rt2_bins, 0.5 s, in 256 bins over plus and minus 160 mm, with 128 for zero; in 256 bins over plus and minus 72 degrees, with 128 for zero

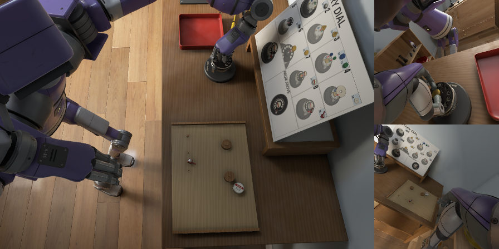R 311 -182 1202, 0 0 -100, 97 25 0, 96, tips 15 -12 123, 21 106 124, 4 106 125, -13 107 122. L 488 372 932, 0 0 -100, 63 77 0, 7, tips 18 -31 107, 18 -62 108, 6 -45 63, -10 -43 56. Base. Camera 531 -255 1732, -10 39 -92, 95 30 2

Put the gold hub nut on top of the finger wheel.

0 128 128 128 128 128 128 0 128 128 128 128 128 128 128 128 128 128 128 128 129 128 128 128 127 127 232 128 138 132 126 118 133 128 128 128 128 128 128 128 128 128
